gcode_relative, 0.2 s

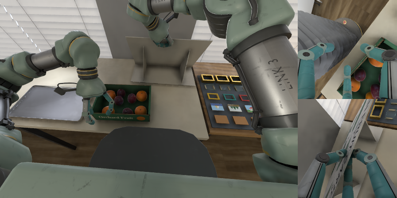R 669 -52 240, 46 -51 -73, -81 9 -58, 0, tips 0 -8 146, 6 4 146, -4 5 146. L 293 225 138, -47 -1 -88, 42 88 -23, 64, tips 0 40 147, 35 -20 147, -34 -20 147. Base. Head 4 53. Camera 100 7 524, 59 4 -81, 7 -100 0

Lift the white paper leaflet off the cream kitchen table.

T1 G91 G1 X-0.3 Y-0.2 Z17.1 A2.0 B-4.9 C-3.4 S25.1
T2 G91 G1 X0.0 Y0.0 Z0.0 A0.0 B0.0 C0.0 S63.6
